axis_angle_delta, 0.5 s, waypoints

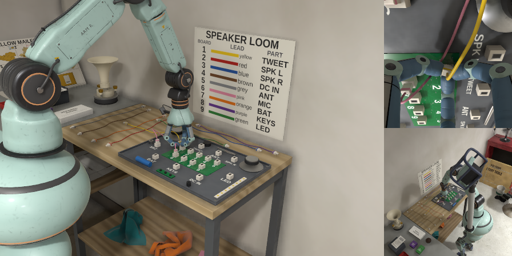R 463 -74 21, 1 -4 -100, 87 -50 3, 4, tips 0 -14 133, 6 8 133, -6 3 130. Base. Camera -413 -900 603, 69 61 -39, 67 -74 2

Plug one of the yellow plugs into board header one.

position: 0.0 -0.6 -0.1; rotation: -1.00 -0.05 0.01 0.7; gripper: 0.0; thumb: 0.0 0.8 -0.5; index: -0.7 -0.9 -0.6; middle: 0.4 -0.2 -0.3
base: 0.0 0.0 0.0
